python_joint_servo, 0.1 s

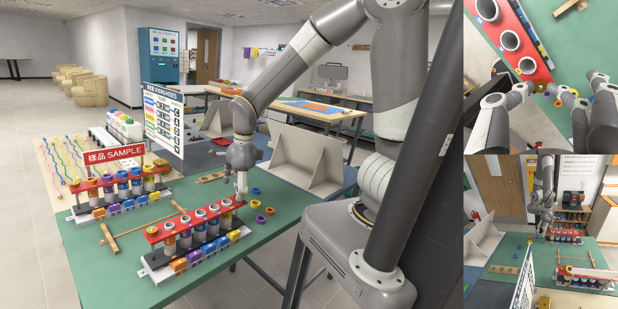R joints -81 13 -43 129 0 50 30, 355 259 939, 0 0 -100, 97 -23 0, 22, tips 0 -24 175, 30 95 176, 0 21 177, -30 95 176. Torso joints 724. Base. Camera -275 549 1347, 86 -35 -37, -35 -94 8
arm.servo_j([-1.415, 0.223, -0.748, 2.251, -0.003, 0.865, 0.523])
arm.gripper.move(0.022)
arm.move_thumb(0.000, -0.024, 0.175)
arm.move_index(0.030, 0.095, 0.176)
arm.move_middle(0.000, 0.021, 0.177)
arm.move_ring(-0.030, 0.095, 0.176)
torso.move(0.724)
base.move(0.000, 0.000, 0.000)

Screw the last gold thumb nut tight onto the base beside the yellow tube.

arm.servo_j([-1.417, 0.222, -0.751, 2.250, -0.007, 0.868, 0.530])
arm.gripper.move(0.024)
arm.move_thumb(0.000, -0.026, 0.175)
arm.move_middle(0.000, 0.023, 0.177)
arm.move_ring(-0.030, 0.094, 0.176)
base.move(0.000, 0.000, -0.001)
